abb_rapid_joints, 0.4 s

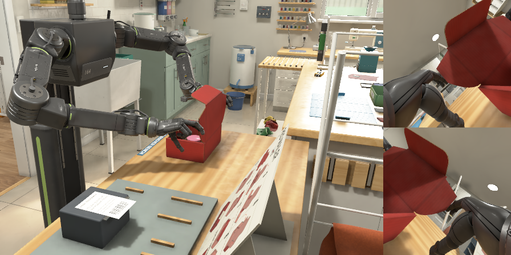R joints 51 59 -81 108 -40 -32 109, 585 -178 111, 66 25 -71, 66 25 71, 76, tips 13 -5 104, 19 83 105, 5 83 105, -9 33 55, -18 33 50. L joints 79 55 -117 107 -44 -43 129, 589 179 109, 66 -24 -71, -67 24 -70, 76, tips 12 5 104, 19 -83 105, 6 -84 105, -8 -33 55, -18 -32 50. Torso joints 759. Base. Camera 943 -1160 535, -32 88 -34, 94 35 2
T_ROB_R: MoveAbsJ [50.7,58.6,-80.9,108.0,-40.0,-32.0,109.4], vmax, fine, tool0;
T_ROB_R: g_MoveTo 76.1;
T_ROB_R: Set_thumb [13.0,-5.5,104.2];
T_ROB_R: Set_index [19.2,83.0,105.5];
T_ROB_R: Set_middle [5.0,83.4,105.4];
T_ROB_R: Set_ring [-8.8,33.3,55.3];
T_ROB_R: Set_little [-18.3,33.2,50.2];
T_ROB_L: MoveAbsJ [79.4,55.4,-117.4,107.2,-43.5,-43.5,128.8], vmax, fine, tool0;
T_ROB_L: g_MoveTo 75.8;
T_ROB_L: Set_thumb [12.3,4.7,104.3];
T_ROB_L: Set_index [18.9,-83.4,105.2];
T_ROB_L: Set_middle [5.5,-84.0,105.2];
T_ROB_L: Set_ring [-8.1,-33.3,55.3];
T_ROB_L: Set_little [-17.9,-32.5,49.7];
Set_torso [758.8];
Set_base [0.0,0.0,0.0];

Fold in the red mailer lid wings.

T_ROB_R: MoveAbsJ [50.5,60.3,-83.6,113.8,-40.0,-37.0,108.3], vmax, fine, tool0;
T_ROB_R: g_MoveTo 76.5;
T_ROB_R: Set_index [20.4,84.1,105.5];
T_ROB_R: Set_middle [4.9,83.5,105.4];
T_ROB_R: Set_ring [-8.8,33.4,55.9];
T_ROB_R: Set_little [-17.7,33.0,50.9];
T_ROB_L: MoveAbsJ [78.9,57.0,-118.1,111.9,-43.1,-46.4,126.3], vmax, fine, tool0;
T_ROB_L: g_MoveTo 76.1;
T_ROB_L: Set_thumb [12.1,5.4,104.1];
T_ROB_L: Set_index [20.6,-84.1,105.3];
T_ROB_L: Set_ring [-8.2,-33.3,55.5];
T_ROB_L: Set_little [-17.6,-32.5,49.2];
Set_base [0.0,-0.1,0.0];
